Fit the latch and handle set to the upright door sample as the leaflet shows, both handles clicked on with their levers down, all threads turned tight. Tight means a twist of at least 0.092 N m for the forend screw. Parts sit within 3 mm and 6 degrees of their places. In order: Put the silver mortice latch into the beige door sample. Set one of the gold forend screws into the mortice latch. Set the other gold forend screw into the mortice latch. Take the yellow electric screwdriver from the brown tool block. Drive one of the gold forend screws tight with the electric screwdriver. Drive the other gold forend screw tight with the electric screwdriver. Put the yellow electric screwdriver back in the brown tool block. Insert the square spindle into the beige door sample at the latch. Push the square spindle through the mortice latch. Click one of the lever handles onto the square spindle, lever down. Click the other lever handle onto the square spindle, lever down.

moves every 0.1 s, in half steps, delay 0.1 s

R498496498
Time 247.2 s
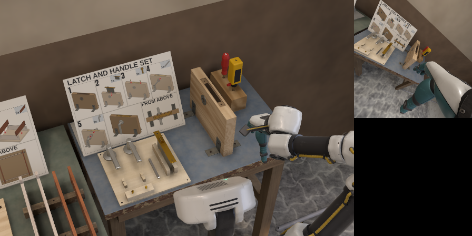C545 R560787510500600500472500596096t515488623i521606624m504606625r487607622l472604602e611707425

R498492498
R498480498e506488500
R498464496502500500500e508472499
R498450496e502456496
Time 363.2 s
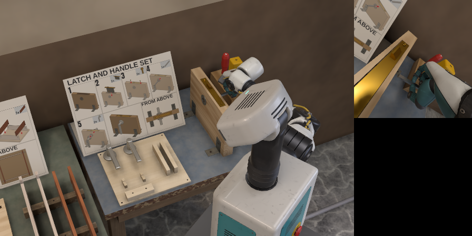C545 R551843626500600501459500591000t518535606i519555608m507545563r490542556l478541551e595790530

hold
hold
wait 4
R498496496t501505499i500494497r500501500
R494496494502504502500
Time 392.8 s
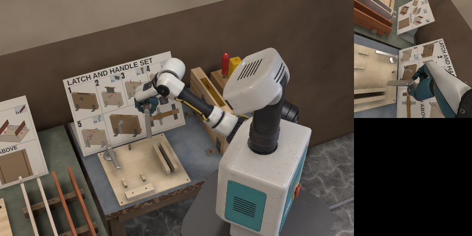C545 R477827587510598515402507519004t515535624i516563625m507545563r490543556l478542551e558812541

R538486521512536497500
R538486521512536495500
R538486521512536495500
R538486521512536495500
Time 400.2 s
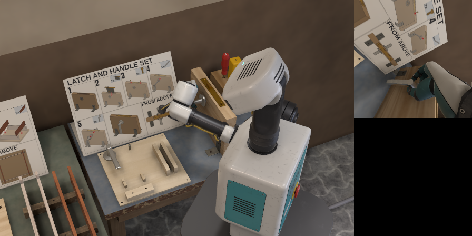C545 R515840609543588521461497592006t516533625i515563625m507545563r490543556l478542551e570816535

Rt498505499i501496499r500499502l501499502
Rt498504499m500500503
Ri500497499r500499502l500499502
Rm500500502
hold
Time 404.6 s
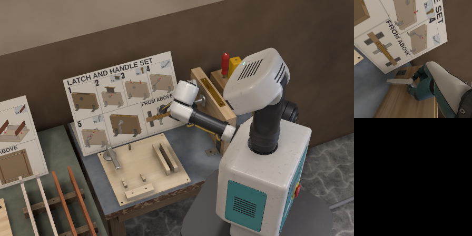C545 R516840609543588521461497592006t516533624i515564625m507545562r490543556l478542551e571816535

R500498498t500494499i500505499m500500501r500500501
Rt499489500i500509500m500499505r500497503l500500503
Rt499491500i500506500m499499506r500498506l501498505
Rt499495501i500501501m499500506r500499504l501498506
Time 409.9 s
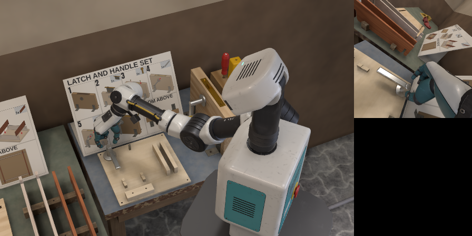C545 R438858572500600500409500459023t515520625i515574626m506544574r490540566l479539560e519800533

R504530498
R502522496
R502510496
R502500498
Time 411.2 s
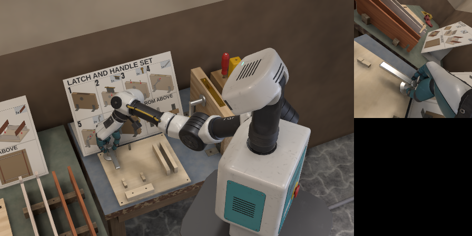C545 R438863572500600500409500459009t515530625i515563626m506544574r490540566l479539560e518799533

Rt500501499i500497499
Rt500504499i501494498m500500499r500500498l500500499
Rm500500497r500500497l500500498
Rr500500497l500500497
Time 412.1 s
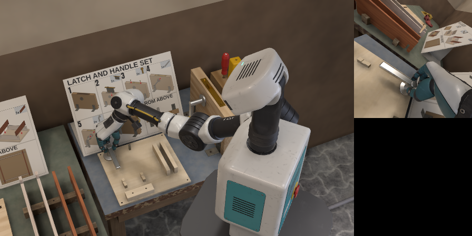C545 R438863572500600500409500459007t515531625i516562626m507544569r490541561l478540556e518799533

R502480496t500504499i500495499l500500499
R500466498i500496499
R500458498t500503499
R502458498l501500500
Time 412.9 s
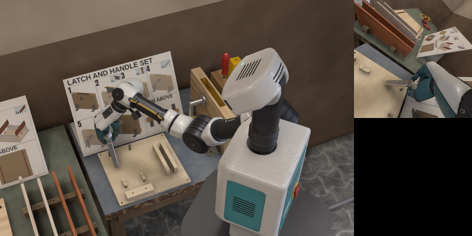C545 R439847571500600500409500459008t515530625i515562626m507544569r490541561l479540555e521802533

R505434484500500500500
R505436484
R505444486
R505456490
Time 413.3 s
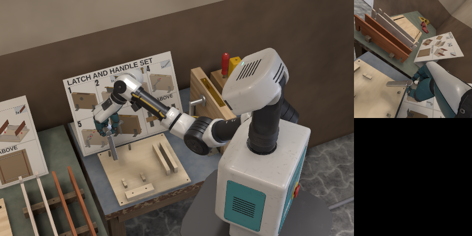C545 R440835568500600501409500459007t515530624i515562626m507544570r490541562l479540556e522803532

R504474494
hold
hold
hold
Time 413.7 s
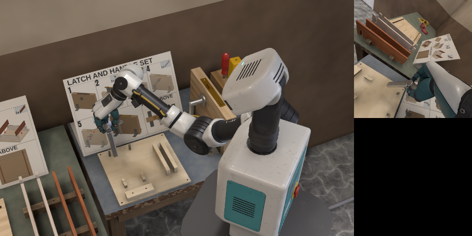C545 R440832567500600500409500459007t515530624i515562626m507544570r490541562l479540556e522803532

hold
hold
hold
Rt501508498i501493498
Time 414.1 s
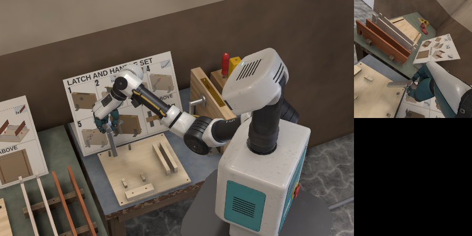C545 R440832567500600500409500459007t515530624i515562626m507544570r490541562l479540556e522803532

Rt501514496i502486496m500500498r500500499l500500499
Rt502519493i503482493m500500497r500500497l500501498
Rt502518494i503482493m500500497
Rt502519494i503481493m500500497r500500497l501501498
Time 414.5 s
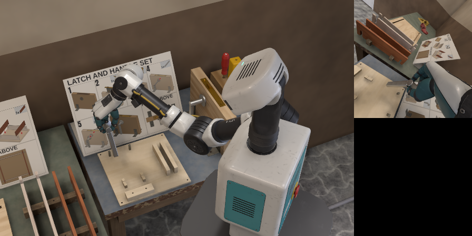C545 R440832567500600500409500459005t515532624i515560625m507544567r490541559l478541554e522803532

Rm500500497l500501498
Rm500500497r499501498l500501498
hold
hold
Rm500501499r500501499l500500499 B498499501
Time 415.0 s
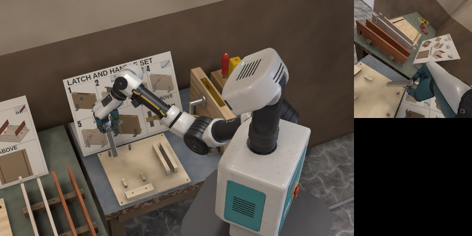C545 R440832567500600500409500459005t515532624i515561626m507544563r490542557l478542552e522803532

B495496504
B491492507
B487489510
B484487512
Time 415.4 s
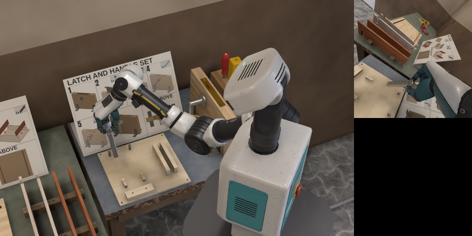C545 R442832566500600500410500457006t515532624i515561626m507545563r490543556l478542551e525803533

B481484514
B478481517
B475479519
B471477521
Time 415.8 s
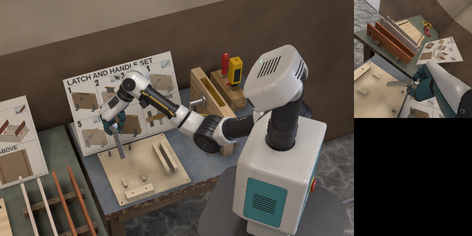C545 R448832564500600500412500453006t515532624i515561626m507545563r490543556l478542551e533803535

B469474523
B467472526
B466471527
B464469527
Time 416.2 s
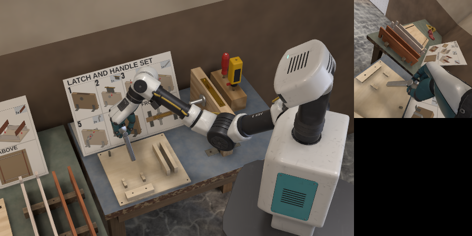C545 R458832561500600500415500447006t515532624i515561626m507545563r490543556l478542551e545803538

B463468528
B461467530
B460466531
B460466531
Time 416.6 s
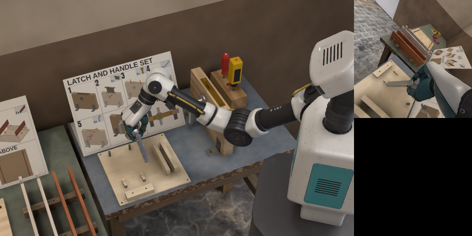C545 R469832559500600500420500439006t515532624i515561626m507545563r490543556l478542551e558803544

B460466530
B460466530
B461467530
B462467530
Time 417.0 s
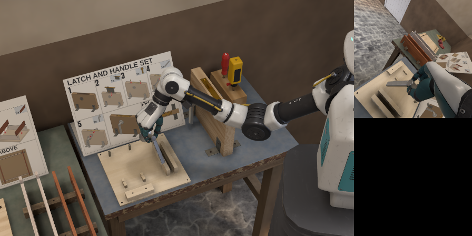C545 R482832557500600500426500432006t515532624i515561626m507545563r490543556l478542551e572802550

B463468528
B464470527
B466471526
B469473524
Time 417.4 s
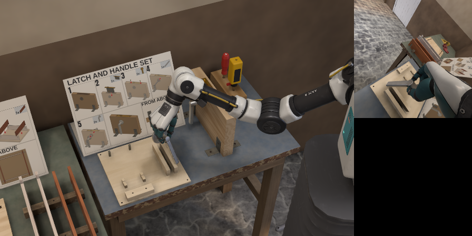C545 R494832557500600500433500426006t515532624i515561626m507545563r490543556l478542551e583802557

B471475522
B473478520
B476481518
B480483516
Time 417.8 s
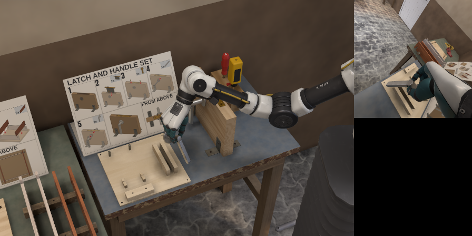C545 R503832557500600500438500422006t515532624i515561626m507545563r490543556l478542551e592802563

B483485513
B486488511
B490491508
B493494505
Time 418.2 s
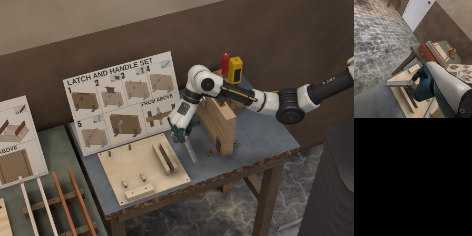C545 R508832558500600500441500419006t515532624i515561626m507545563r490543556l478542551e596803567

hold
hold
hold
hold
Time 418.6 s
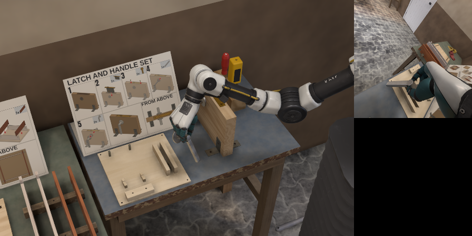C545 R509832558500600500441500419006t515532624i515561626m507545563r490543556l478542551e596803567

hold
hold
hold
hold
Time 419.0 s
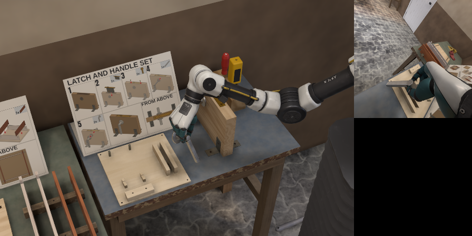C545 R509832558500600500441500419006t515532624i515561626m507545563r490543556l478542551e597803568

hold
hold
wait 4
R513480511500496502500
R524460524500490504500
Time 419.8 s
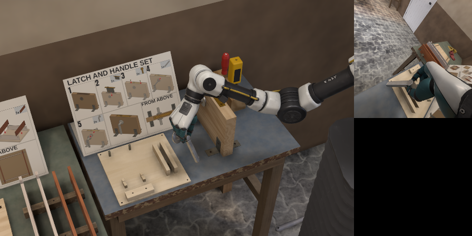C545 R509832558500600500441500419006t515532624i515561626m507545563r490543556l478542551e597803569

R533442538499484508500
R542432547497480508500
R546424553497478508500
R548420554497478510500
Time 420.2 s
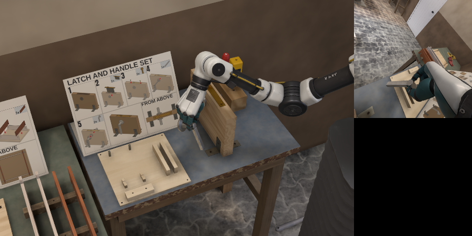C545 R516820567494600499452496412006t515532624i515561626m507545563r490543556l478542551e601802583

R548420554499476510500
R548418554499476510500
R548418554497476508500
R548418554497476508500
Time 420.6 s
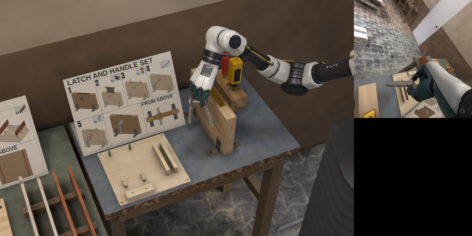C545 R526803579486599496468492405006t515532624i515561626m507545563r490543556l478542551e607793604

R548420556497476510500
R551426560497474512500
R551458564501472512500
R550494570503470512500
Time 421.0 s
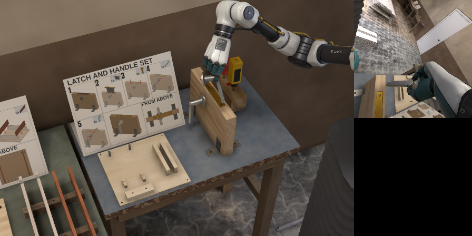C545 R536788592479597492488489401006t515532624i515561626m507545563r490543556l478542551e617779622

R545532569505470514500
R541558565507470514500
R539570561509470513500
R537574559511470513500
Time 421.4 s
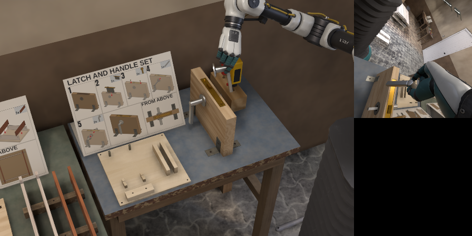C545 R545797607471595491511494401006t516532624i515561626m507545563r490543556l478542551e630770632

R537574559511470513500
R536570557509472511500
R532564550509476511500
R525556538509480509500
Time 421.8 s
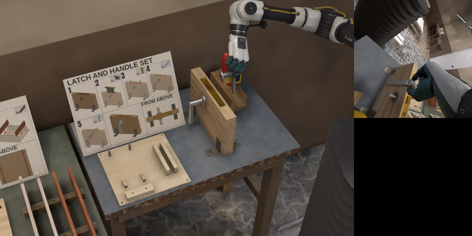C545 R552813621464593490532503405006t516532624i515561626m507545563r490543556l478542551e637767635

R516542521
R506530506502496500500
R502516498
hold
